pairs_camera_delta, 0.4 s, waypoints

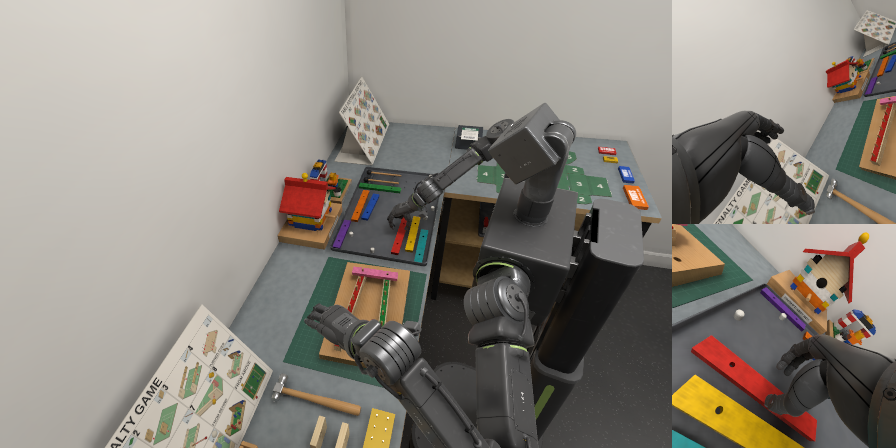R 241 10 1515, 7 75 65, -94 -16 29, 35, tips 13 15 105, 20 63 105, 5 63 106, -8 34 55, -18 33 50. L 1 210 772, -16 55 82, 62 70 -34, 81, tips 13 10 103, 18 -89 104, 3 -90 105, -11 -90 102, -24 -88 86. Base. Camera 1845, -7 -75 -66

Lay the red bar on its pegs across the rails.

R: position x=+4 y=+20 z=+14 grip=+1 thumb thumb_x=+0 thumb_y=+0 thumb_z=+0 index index_x=+0 index_y=+0 index_z=+0 middle middle_x=+0 middle_y=+0 middle_z=+0 ring ring_x=+0 ring_y=+0 ring_z=+0 little little_x=+0 little_y=+0 little_z=+0 | L: position x=+0 y=+0 z=+0
